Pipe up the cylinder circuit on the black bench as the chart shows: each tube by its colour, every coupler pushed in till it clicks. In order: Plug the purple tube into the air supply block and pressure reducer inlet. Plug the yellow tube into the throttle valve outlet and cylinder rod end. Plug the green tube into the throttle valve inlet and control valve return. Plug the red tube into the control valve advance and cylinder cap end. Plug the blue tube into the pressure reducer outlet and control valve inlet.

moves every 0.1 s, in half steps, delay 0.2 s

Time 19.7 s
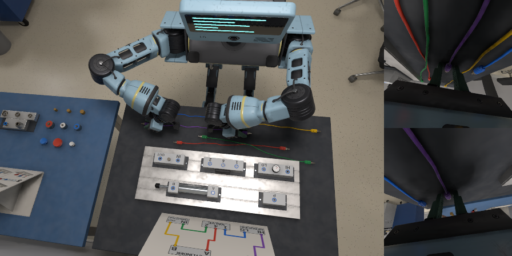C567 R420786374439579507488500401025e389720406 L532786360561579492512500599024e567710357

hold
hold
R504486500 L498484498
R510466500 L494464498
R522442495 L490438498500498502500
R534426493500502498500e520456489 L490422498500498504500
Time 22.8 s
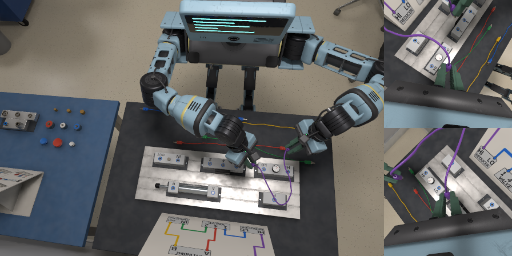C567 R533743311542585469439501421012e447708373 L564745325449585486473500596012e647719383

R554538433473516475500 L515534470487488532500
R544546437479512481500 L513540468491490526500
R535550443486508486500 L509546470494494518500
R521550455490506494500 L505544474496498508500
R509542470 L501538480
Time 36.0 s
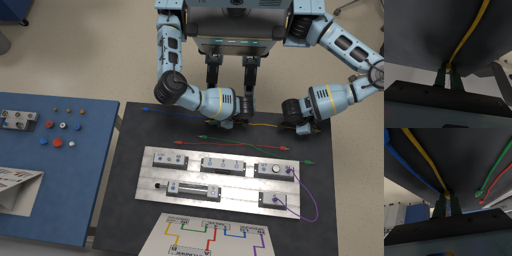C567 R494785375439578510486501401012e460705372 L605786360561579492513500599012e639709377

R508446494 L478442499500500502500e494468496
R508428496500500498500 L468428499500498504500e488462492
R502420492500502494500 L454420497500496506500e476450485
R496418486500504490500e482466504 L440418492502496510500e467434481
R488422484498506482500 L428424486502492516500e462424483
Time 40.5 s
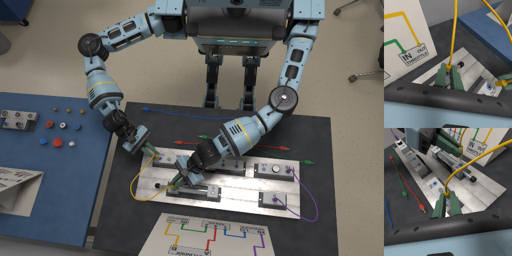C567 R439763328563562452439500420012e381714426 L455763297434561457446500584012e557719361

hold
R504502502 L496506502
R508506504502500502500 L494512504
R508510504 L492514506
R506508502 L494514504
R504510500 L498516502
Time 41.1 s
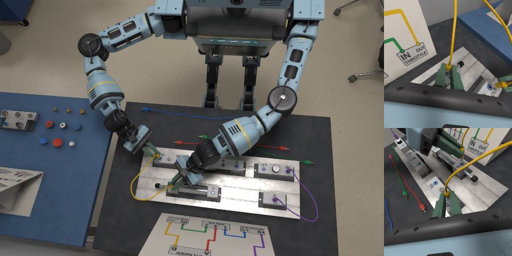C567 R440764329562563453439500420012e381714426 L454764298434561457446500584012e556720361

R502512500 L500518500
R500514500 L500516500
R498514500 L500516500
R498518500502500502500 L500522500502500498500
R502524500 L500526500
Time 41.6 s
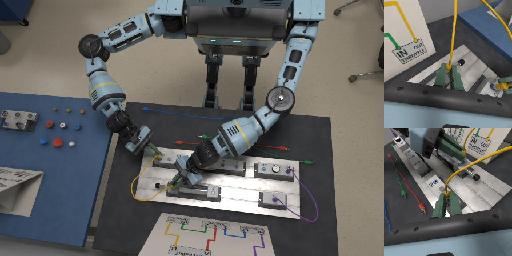C567 R441766329562563453439500420012e381715426 L454768298433561457446500584012e555722362

R502528502504498504500 L500530500504500496500
R500530502 L500534500
R500536502506498504500 L500536500
R500538502 L500536500506500494500
L500538500
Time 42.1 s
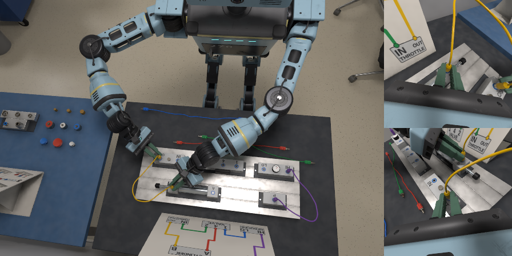C567 R440768329561563452439499421012e381716425 L454770298433560457446500584012e554724363

R502530502
hold
hold
R502516502504498502500 L500518500504500496500
R500502502500498500516 L500504500502500498516
R500500502 L500500500500500500500
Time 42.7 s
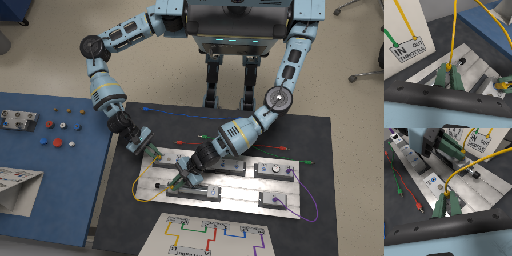C567 R440769329561563452439498421012e381716425 L454770298433560457446500584012e553724363

R502498500
R502496500
hold
hold
hold
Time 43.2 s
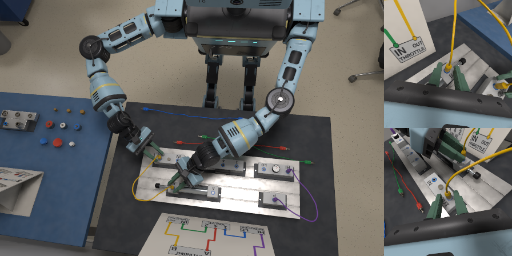C567 R441769329562563452440498420028e381716426 L454770298432560457446500584028e555724362

hold
R492484506500502500497 L510496502500500500497
R484468512 L522492503502500498500
R477450521500500500500 L536484505504502494500
R475440525502498502500 L544482509506508490500
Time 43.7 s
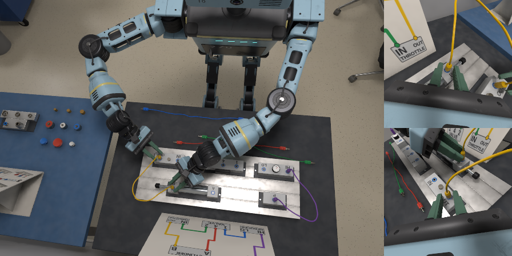C567 R439766329561563452439498421025e381716426 L455769298433560457446500584025e556723362

R479444523506496508500 L544482509510514484500
R487454520512494514500 L540484509513518478500
R492466518515492520500e502470492 L536486509513520474500
R496470516517492524500 L538486509513522472500
R502474514517492526500 L540486513513522470500
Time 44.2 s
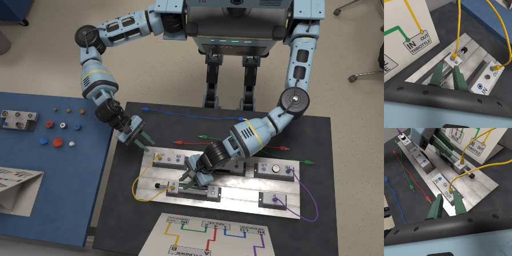C567 R434753336558570457442498419025e378710432 L466765301438573469455500590025e565718359

R506478514517492526500 L542488513511520470500
R510478514517490526500 L546486515509520470500
R512480514517490526500 L552488517509522470500
R518484514517490528500 L560488516509522470500
R524486515517492528500 L564488518507520470500
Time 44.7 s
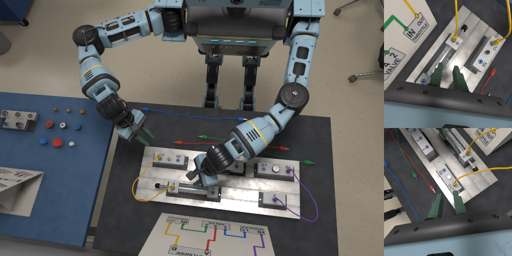C567 R436746340542587473449498414025e381703426 L477761304457589488474500597025e562711359

R528488515515492528500 L572488518505520468500
R532490515515490528500 L579488522503520468500
R538492515515490528500e537464449 L587488526503520470500
R544494513513492528500 L595488526501522470500
R548496513513492528500 L603490527501522468500
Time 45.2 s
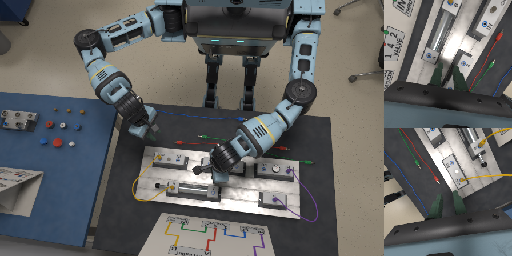C567 R443743344520597489457499410025e387696414 L496757310482598499493500600025e566704358

R550500515513492528500 L607492527499520468500e564470496
R552504515513492528500 L609494527497520470500e570466500
R554506515511492526500 L611496527497520472500
R554508513511492526500 L611498527497518472500
R554512513511492526500 L611502527495518472500
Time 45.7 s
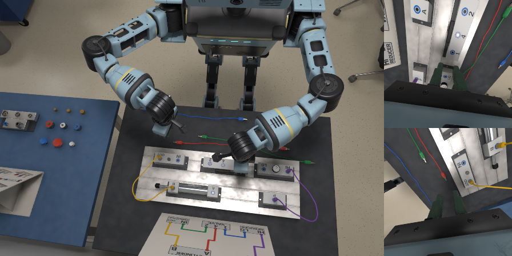C567 R456743348494600501464499407025e400688400 L524755317510599498513500599025e584696357

R554516513509492526500 L609504525493518472500
R552520513509492526500 L609506523493518472500
R552524513509492526500e581496456 L607512523493520472500
R552530513509492528500e589496460 L607514519491520472500e565486520
R550538513509490530500e599490463 L606522517489520472500e563490524
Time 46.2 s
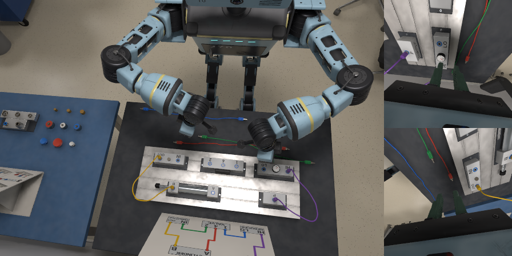C567 R470747351470595508471499404025e418685386 L554756324534594489530500595025e603692360

R548544511509490530500e603500467 L602526515489520472500
R544556511507492528500e595518472 L598538511489518476500
R538570513505492524500 L592548504491514480500
R528574509502494516500 L574554498494508488500
R516574508502498508500 L556556493498504494500
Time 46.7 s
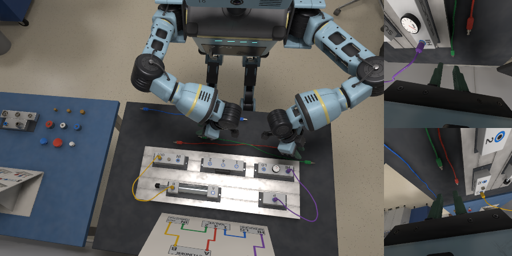C567 R483760355445583512479500402025e444686376 L582763328551582473546500589025e620691366

R506562506500500504500 L534548489
R500550504 L518538490
R498534502 L508526494
R498520500 L504516496
R500508500 L502508498
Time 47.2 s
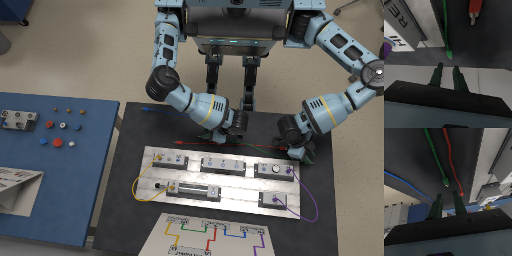C567 R486776356439579512481500402025e455697373 L593776326554579470549499587025e627697369

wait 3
R500500500
hold
hold
R500508500502498500500 L500510498498500500500
R500518500502496500500 L498520496
R502526500 L498528496
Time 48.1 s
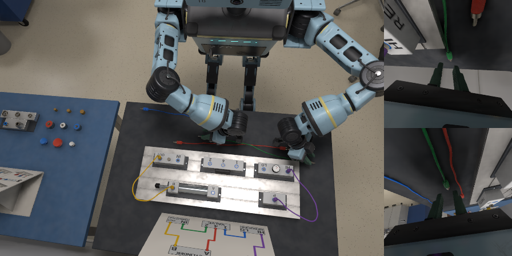C567 R486778356440579512481500402025e455699372 L593777325554579470549499587025e627699368

R500528500500498500500 L500530498
R500526500 L500528500
R500520500 L498520500
R500514500 L498516500
R500510500 L500510500
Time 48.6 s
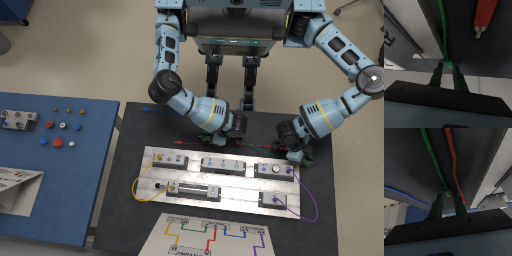C567 R486784356439579511483501401025e456703372 L593784325554579470549500587025e625702367

hold
hold
R500504500500500498475 L500502498500500500475
hold
L500502496
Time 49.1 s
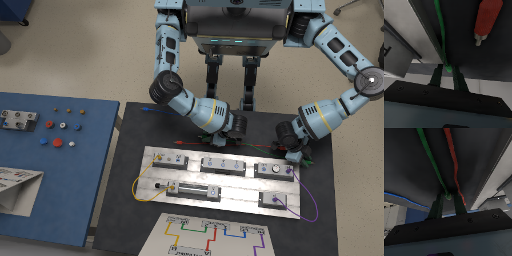C567 R486786356439579511483500402025e456704372 L593786325554579470549500587024e624704367

hold
hold
hold
R504488500 L496486500e498486500
R508466498 L492466502
R510440494 L482440504
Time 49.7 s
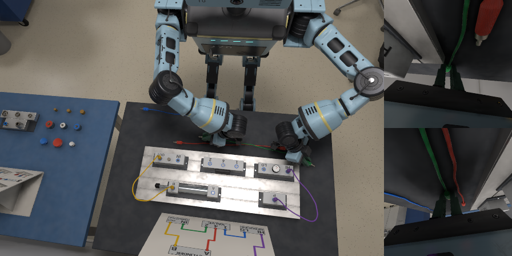C567 R486786356440579511483500402012e456704372 L593786325554579470549500587012e624704367

R510426494500502498500 L472426509502500502500
R508414492500504492500 L460414509504496508500
R502412490498508486500 L450412509506492512500
R496416488495514480500 L440418510510486518500
R490426486493520474500e442452519 L434428512513482524500e484464498
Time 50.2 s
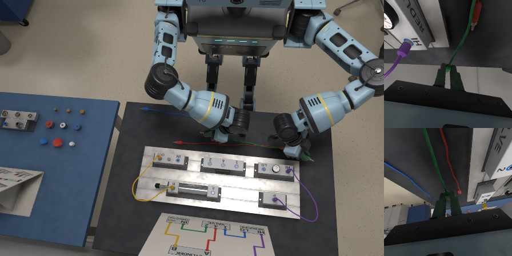C567 R488767354443582511481501402012e454695373 L586768326551581472547501588012e624695367

R486438486491520470500 L430438512513482528500e484472498
R482446486491520470500 L428446510513482530500e484482496
R478454485489522470500 L426456510511482532500e482488494
R476464485489522470500 L424466510511482532500
R472470485487520472500 L422474508509482530500
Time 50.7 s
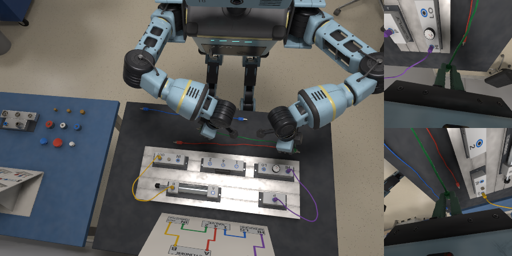C567 R485749351468594512464500407012e438683378 L567750329533594488533500594012e619687367

R470474483485520472500 L420478508507482530500
R470480483485520472500 L418482508507482532500
R470486483483520472500 L418486506507482534500
R470490483483520474500 L420492504505482532500e484506492
R470494483481520474500 L422494502503482532500
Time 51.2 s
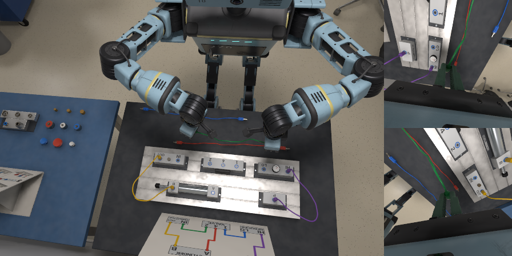C567 R477742346495600503447500415012e418682387 L546744332506600499516500599012e613687364

R470498483479520475500 L422498502501482532500
R472500483479520477500 L426502500501482532500
R473502481479520477500 L428502498501482534500
R475504481477520477500 L432506496499480534500
R475508481477520479500 L436508496497482532500
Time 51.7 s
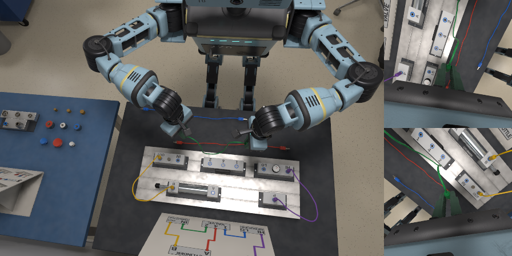C567 R470741342518597484432500426012e402687398 L525743332477597499499500600012e609691362

R477510481475520481500 L438510494495482532500
R479514481475520481500 L442514492495482532500e504524498
R481518480473520481500 L446516489495482532500e502522498
R483520480474522483500 L450520489493482532500
R485522480474522483500 L454522487491482532500
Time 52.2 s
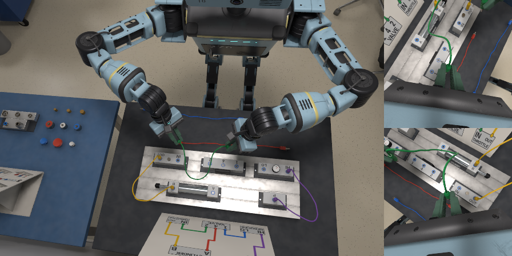C567 R464743336531586459420500440012e390694409 L508746330450586490482501598012e609698360

R487526478472520483500 L458528485491482532500
R487530478472518485500 L462530483491482530500
R487540476476516489500e490536512 L464538483491484526500
R489546474480514493500e498534500 L467546481493488520500
R491546476488508496500 L477548479496494512500
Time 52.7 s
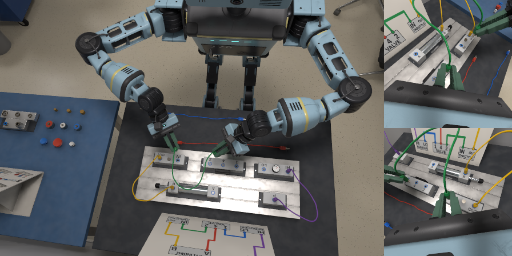C567 R460750331533568434410501456012e385703417 L496753326431568474465501594012e609707360

R495540480 L485540480
R496530486 L494532486e490514500
R498518492 L498520492498498500500e494506500
R500508496
R500506500500502500500 L500504500500500500500
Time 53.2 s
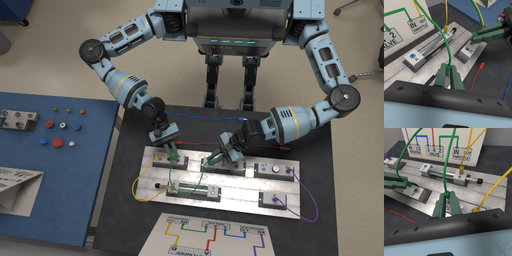C567 R458761325531562428408500460012e385710416 L491763322427561469461501592012e605717359

hold
R500500500500500500500
hold
hold
hold
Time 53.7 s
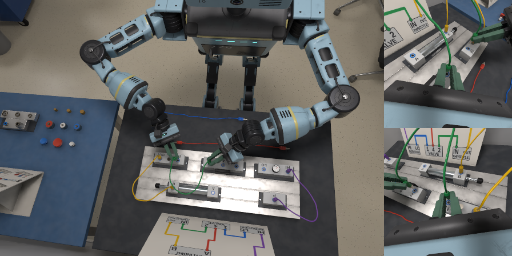C567 R458762325531562428408500461012e385711415 L491764322427561469461500592012e605718359

hold
hold
hold
R504504504 L500502502
R506508508498500498500 L500504506502500502500
R506512508 L502506506
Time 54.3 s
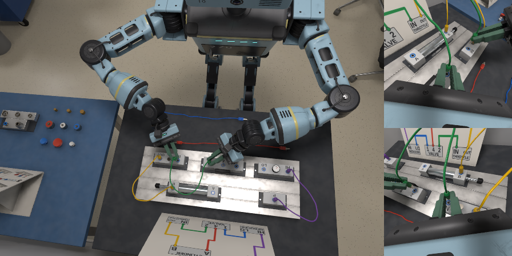C567 R458762325531562428408500461012e385711415 L491764322427561469461501592012e605718359

R504514506 L500506506500500502500
R504516504 L500508504
R502516502 L500510502
R500516500 L500510500
R500516500 L500512500
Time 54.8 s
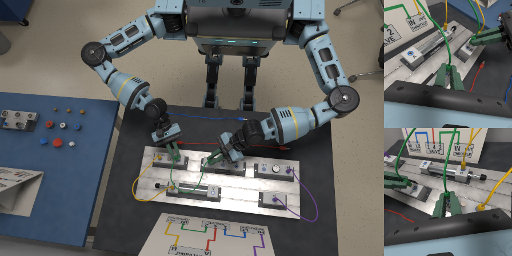C567 R460765327531561427408501461012e385713416 L491766323427561469461499592012e605719360

R500516500 L500516500
R500520500502500500500 L500520500502500498500
R500524500504500502500 L500526500
R500526502506500502500 L500528500502500496500
R500530500 L500532500504500494500
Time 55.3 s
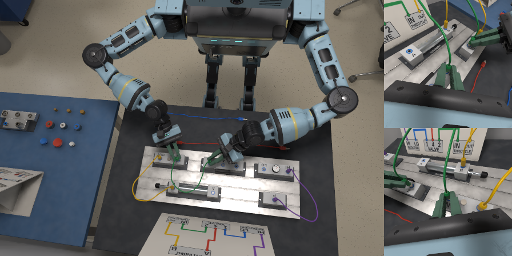C567 R460768327531561427408500461012e386716415 L491768323426560469461500592012e605721360

R500534502 L500534500
R500526502 L500528500
hold
hold
hold
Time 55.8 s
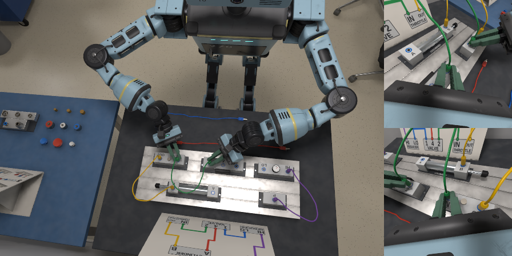C567 R460770326531560426408500461012e386717415 L491769323426560469461500592012e605723360

R500512500504500500500 L500514500502500496500
R500502500500500500516 L500502500500500500516
R500500500 L500500500
hold
L500496500
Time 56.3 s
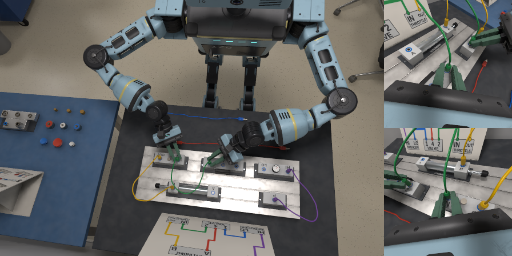C567 R459770327531560426408500461021e386718416 L491770323426560469461500592024e605723360

hold
R500500500
hold
hold
R498486512500500500497e494486508 L510492506500500500497
R497472526e488478518 L522480511500500498500
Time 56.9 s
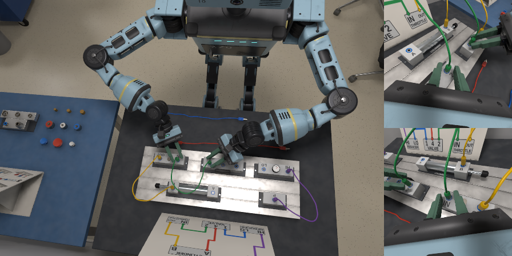C567 R460770327531560426408500461028e386717416 L491769323426560469461500592028e605723360

R493458542502498502500 L536468517502502494500
R493454552506494502500 L543466521506506486500e528440501
R493460548514490506500 L541468519509510476500e514428498
R493470540524484511500 L532474515511512470500e498434496
R495478532528480513500 L528482513513512468500
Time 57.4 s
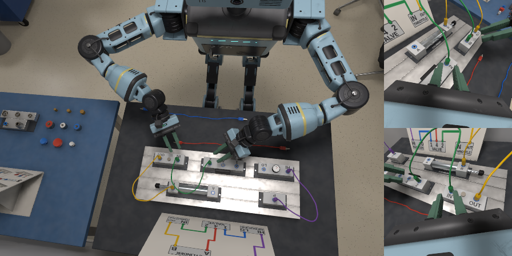C567 R458760336532563429409500459025e382712422 L499762326430566472464500593025e611716361

R497484528528478515500 L528486513511512466500
R497490526528476517500 L530486513511512466500
R499490526528476517500 L532486513509512468500
R499490524527478519500 L534488511507512468500
R499492522525478519500 L536492513507512468500
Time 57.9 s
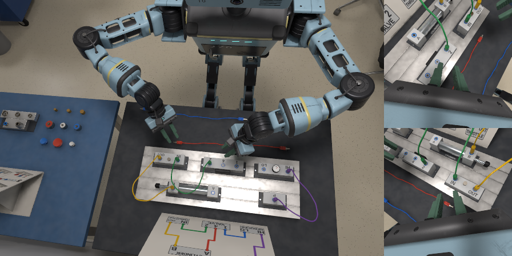C567 R457756345533582453419499442025e382701423 L508757330451586487474500597025e608702360

R499498520525478521500 L540492513507512468500
R498500518525478521500 L544494513507512466500
R498502514523478523500 L548496511505512466500
R500504512523478525500 L552498513505512466500
R502508512521480525500e537474453 L558500512503512466500e490472504
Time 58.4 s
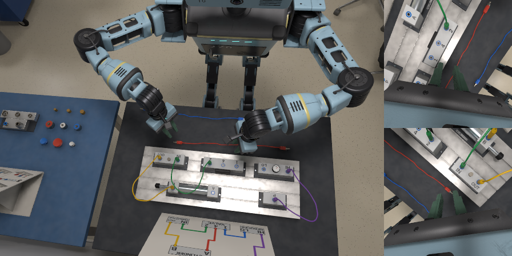C567 R456754350523595479432500426025e387696415 L519755334478598497485500599025e604694360

R502510510519480526500 L562502510503512466500
R500512508519478526500 L564506510501512466500
R502516506519478528500 L564508512501512468500
R504518504517478528500 L566510512501512468500
R504520502515478530500 L568514510501510466500
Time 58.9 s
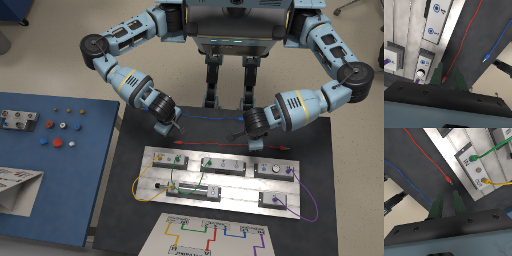C567 R456757353501600500448500414025e396690403 L535756337509600500497500600025e602688360

R504522502513478530500 L566518508499512466500
R504524500511478530500 L564520508497512466500e494488502
R504526498511478530500 L562524508497512466500
R502528496511478530500 L558528506497512468500
R502530494509478530500e561502462 L554534507497510470500
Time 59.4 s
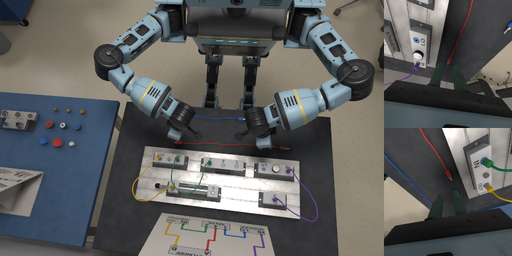C567 R458763353473596509467500406025e410689390 L553760339539592497508500600025e603686361

R502534494507478532500 L550540505497510472500
R504532494505480528500 L542542505497508478500
R502532494503484524500 L532542503498504486500
R500532494502488518500 L524542501498502494500
R500530494500490514500 L518540500
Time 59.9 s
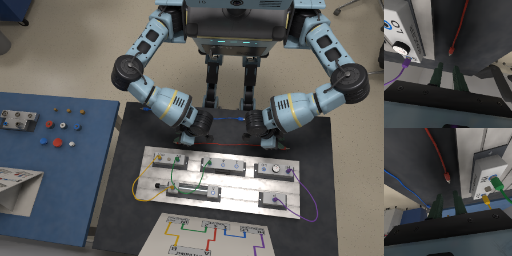C567 R458771352446584508486500401025e425691381 L566770341559580490516500599025e600689360

R500522494500494508500 L512532502500500498500
R500514498 L506520500
R500508498 L500510500
L500504500
hold
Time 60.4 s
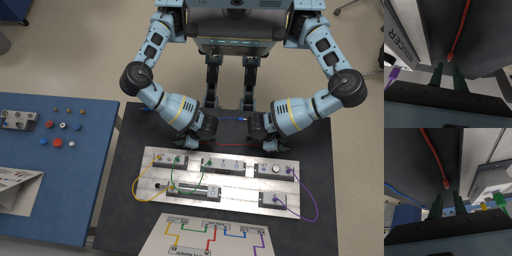C567 R458778350439579505492500400025e432696377 L570778341561578490517500599025e600694359

hold
hold
R500508500 L500508502500500502500
R500518502500502500500 L502516502
R500526502 L502524500
R500528500500502500500 L502528500500498500500
